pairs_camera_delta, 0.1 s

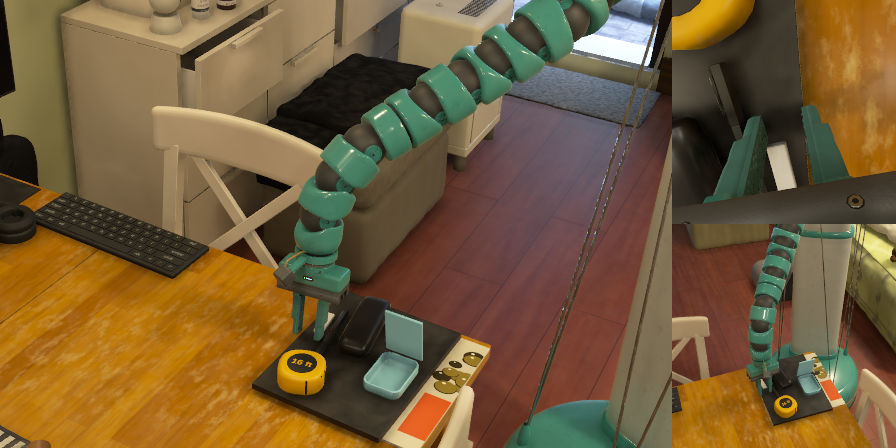R -46 176 1812, -10 90 42, -92 -24 31, 28. Camera 1167, 4 -84 -54

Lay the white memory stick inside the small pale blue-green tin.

position x=+6 y=+4 z=+1 rotation rx=+1.3 ry=+0.4 rz=-0.5
